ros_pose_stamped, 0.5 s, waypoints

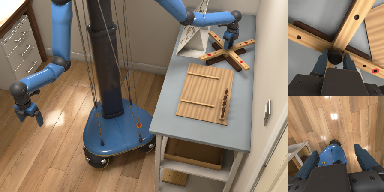R 377 -513 978, 0 0 -100, -62 -79 0, 94. L 148 759 902, 0 0 -100, 35 -94 0, 42. Base. Camera 1509 -334 2229, -64 23 -73, 36 93 -1
right_pose: {position: {x: 0.3772, y: -0.5129, z: 0.9782}, orientation: {x: 0.946, y: -0.325, z: 0.001, w: 0.001}}
right_gripper: {position: 0.0940}
left_pose: {position: {x: 0.1481, y: 0.7590, z: 0.9023}, orientation: {x: 0.984, y: 0.177, z: -0.002, w: 0.002}}
left_gripper: {position: 0.0419}
base: {forward: 0.0000, left: 0.0000, turn_left: 0.000}

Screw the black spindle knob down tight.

right_pose: {position: {x: 0.3771, y: -0.5133, z: 0.9784}, orientation: {x: 0.946, y: -0.325, z: 0.003, w: -0.001}}
left_pose: {position: {x: 0.1476, y: 0.7587, z: 0.9014}, orientation: {x: 0.757, y: 0.654, z: -0.001, w: 0.002}}
base: {forward: 0.0000, left: 0.0001, turn_left: -0.001}
